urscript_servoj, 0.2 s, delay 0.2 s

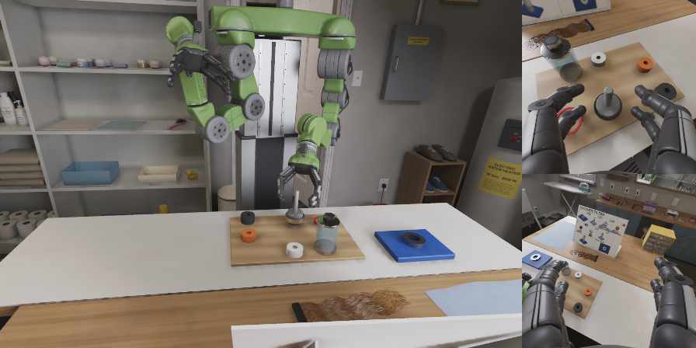R joints 67 -22 77 114 130 -150 131, 378 -345 411, 89 11 -45, 19 -97 15, 126, tips 18 -74 147, 18 74 147, -18 74 147, -18 -74 147. L joints -41 -37 58 93 18 -79 117, 444 -96 89, 59 -43 -69, -58 -81 0, 72, tips 18 44 147, 18 -43 147, -18 -43 147, -18 43 147. Torso joints 727. Base. Camera 1125 -434 468, -88 29 -38, 30 95 3
servoj([1.1654, -0.3763, 1.3473, 1.9877, 2.2770, -2.6132, 2.2828]) # right
rq_move(0) # right
set_thumb([0.018, -0.074, 0.147]) # right
set_index([0.018, 0.074, 0.147]) # right
set_middle([-0.018, 0.074, 0.147]) # right
set_ring([-0.018, -0.074, 0.147]) # right
servoj([-0.7122, -0.6541, 1.0095, 1.6209, 0.3211, -1.3742, 2.0487]) # left
rq_move(110) # left
set_thumb([0.018, 0.044, 0.147]) # left
set_index([0.018, -0.043, 0.147]) # left
set_middle([-0.018, -0.043, 0.147]) # left
set_ring([-0.018, 0.043, 0.147]) # left
set_torso([0.727])
set_base([0.000, 0.000, 0.0000])

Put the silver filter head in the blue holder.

servoj([-0.7050, -0.5883, 0.9378, 1.5348, 0.2857, -1.2608, 2.0016]) # left
rq_move(109) # left
set_index([0.018, -0.044, 0.147]) # left
set_middle([-0.018, -0.044, 0.147]) # left
set_ring([-0.018, 0.044, 0.147]) # left
